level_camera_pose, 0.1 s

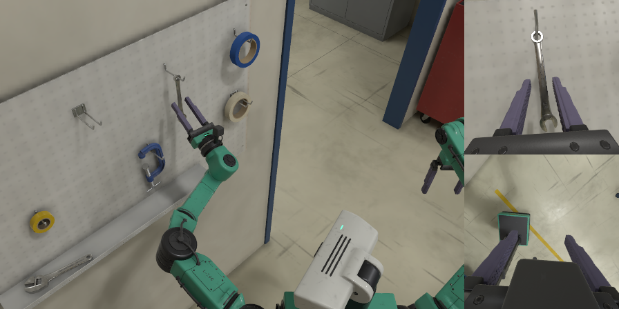R 589 973 815, 0 100 0, 100 0 -2, 80. L -148 848 1039, -55 -40 73, 78 4 62, 36. Camera 2291, 0 71 70, 100 0 0
R647743454500600500600500498080 L463712510445460573578504562036

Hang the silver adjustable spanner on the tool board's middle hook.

L464713509
